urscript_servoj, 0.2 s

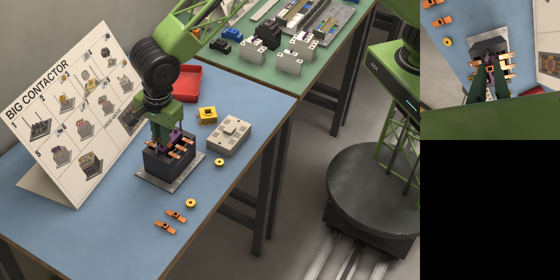R joints -9 45 82 0 53 -29, 965 148 119, 0 0 -100, 62 -79 0, 15. Torso joints 629. Base. Camera 1154 1017 1024, -24 -66 -71, -94 34 1
servoj([-0.1623, 0.7903, 1.4314, -0.0026, 0.9189, -0.5029])
rq_move(218)
set_torso([0.629])
set_base([0.000, 0.000, 0.0000])

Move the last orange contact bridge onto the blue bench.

servoj([-0.1743, 0.7763, 1.3860, -0.0027, 0.9786, -0.4910])
rq_move(235)
set_base([0.000, 0.000, 0.0003])
